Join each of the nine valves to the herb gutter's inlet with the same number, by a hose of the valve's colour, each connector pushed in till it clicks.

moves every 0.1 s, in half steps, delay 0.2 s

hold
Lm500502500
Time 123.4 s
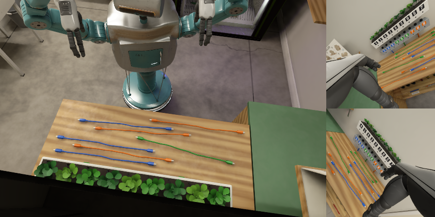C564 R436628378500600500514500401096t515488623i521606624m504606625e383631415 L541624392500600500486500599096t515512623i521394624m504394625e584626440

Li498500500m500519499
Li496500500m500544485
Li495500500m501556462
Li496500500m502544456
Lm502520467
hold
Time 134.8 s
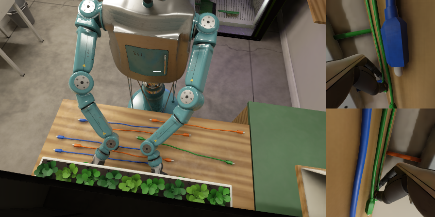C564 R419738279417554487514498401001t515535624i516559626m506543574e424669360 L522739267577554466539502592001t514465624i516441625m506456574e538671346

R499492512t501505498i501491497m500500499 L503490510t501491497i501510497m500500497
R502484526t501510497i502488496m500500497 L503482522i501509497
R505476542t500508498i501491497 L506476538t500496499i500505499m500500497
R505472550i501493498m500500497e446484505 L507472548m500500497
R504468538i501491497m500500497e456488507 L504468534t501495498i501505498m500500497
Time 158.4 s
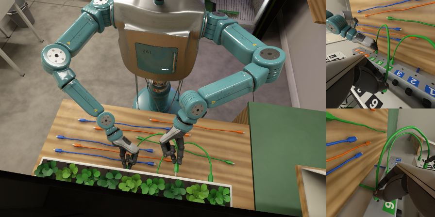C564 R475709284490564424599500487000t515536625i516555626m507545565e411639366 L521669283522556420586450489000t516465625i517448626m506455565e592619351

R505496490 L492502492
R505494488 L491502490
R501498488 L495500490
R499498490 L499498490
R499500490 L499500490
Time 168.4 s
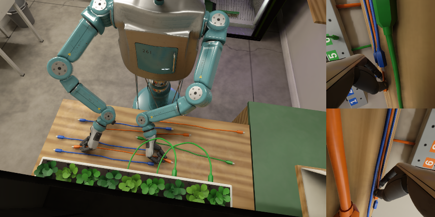C564 R411738313417555488513498401000t515539625i516557626m507544572e402665376 L513738299575554463543502590000t515463624i516444626m506456573e547670351

R498474500t500508498m500500497 L500472498500500500500m500500497e507478490
R498468500i501491498m500500497 L502468498m500500497
R500466500m500500497 L502468500m500500497
R500480500i501491497 L502480500
R498492500t501510497i502489497m500501498 Lm500500498
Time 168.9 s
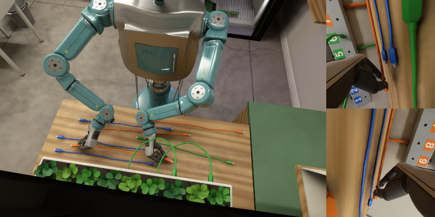C564 R411731313417555488513498401000t515539625i516557627m507544568e399662377 L513731299575555463544502590000t515462624i516444626m506456569e549666348

Rt501509497i502491497 L500500500
Rt501510497i502489497 Lt500493498
Rt500512496i501488496m500500499 Lt501491498i502510497m500500498
R498502504t500509497i500491497 L502500502t500493499i501509498m500500499
R501498518502502498500t500510497i501490497 L503498518502498502500t500493498
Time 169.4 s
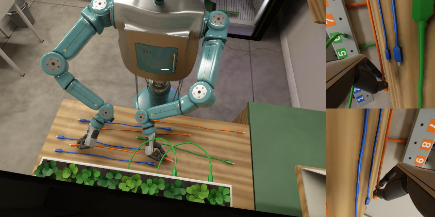C564 R411729313417555488513498401000t515538625i517557627m507545566e398660377 L513729299575555463543502590000t515462624i516444626m506456566e549664348

R502494538504502496500t501511497i502489497 L504494538502496504500t500492497i501511496
R504488562504504494500t501512496i502488496m500500499e473486520 L504490564504492506500t501489497i502513496m500500499
R503482582506504492500t501514496i502486495e466484528 L503488584504492508500t501488496i502513495m500499498
R505472590508498492500t501515495i502485495m500501498e454478539 L498482594507498510500t501487496i503515495
R505462588510490491500t502516494i503484494e451472545 L492478593507506510500t501485495i503516494
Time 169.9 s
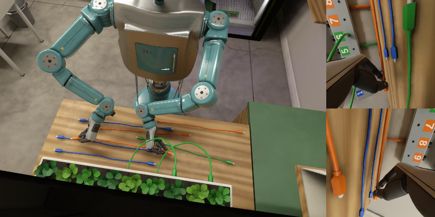C564 R412728322419558491511500401000t515538625i516556627m507544565e395659379 L513728309574558467540501592000t515463625i516444626m506456565e551664347

R504454568512478495500 L480474575504518506500m500500499
R503450546512468499500 L473474552504528504500
R500450526512464501500t501516495 L470476532502534502500
R497452514512464503500t500512496i501488496 L469480520502534500500t500489497i501512496e500470492
R498452504512464505500t500509497i500491497 L469482512500536500500t500492498i501509497
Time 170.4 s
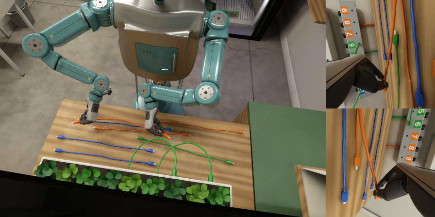C564 R413717340424563482529508405000t515538625i517556627m507545563e382651391 L509722327565564459553500585000t516462625i517445626m506455563e554663347

R502452502510464505500m500499502 L466480508500536500500m500500501
R508452500508464506500t501510497 L466482506500536500500m500501502
R510450497508464508500t501512497i502489497 L462482506500536500500
R514450495511464509500t501510497i502491497 L460484506502536500500
R518450493511464509500t501511497i502489497 L458484505502536500500
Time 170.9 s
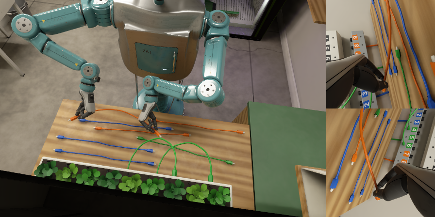C564 R414704340430562464558519420000t515538625i516556627m507544565e374641406 L500717330548564440578500563000t515463625i516444626m506456564e555656345

R521448491509464510500t501512496i502488496e495468516 L456484505500536500500e514496497
R525446490509464511500t501513496i502487496m500500499 L454486505500536500500e520510499
R529444490509466513500t501512496i501488496 L452486503500536500500e518510501
R533444488507466514500t501509497i501491497 L450486503500536502500
R535444488507466514500m500500501 L450488501500534502500
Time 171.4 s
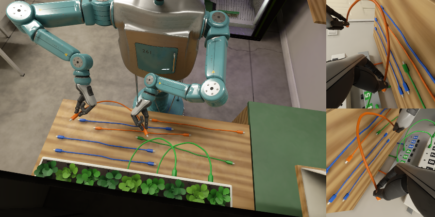C564 R419690337439559447577531445000t515538625i517556627m507544564e372634412 L487713330527564428594499534000t515463625i516444626m506456565e558653344

R535444486507466514500t501510497i502490497 L450488497500534500500
R537442478507466514500 L449488491500534500500
R534444468507466514500 L449488481500534502500
R527452452507470512500t501512497i501489496 L449488459500532502500t500491497i501511497m500500501e498472496
R518462437506476508500t501513496i501487496m500500499 L452490435500528500500t501489496i502512496m500499500e492470496
